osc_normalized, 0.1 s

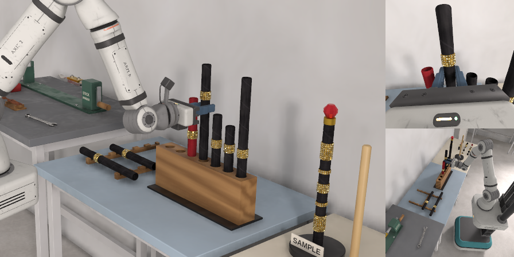R 489 -418 285, 95 -31 0, -31 -95 0, 24. Camera -929 -1235 720, 82 50 -29, 53 -85 3

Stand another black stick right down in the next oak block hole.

[-0.001, 0.003, -0.023, 0.000, 0.000, 0.000, 0.66]
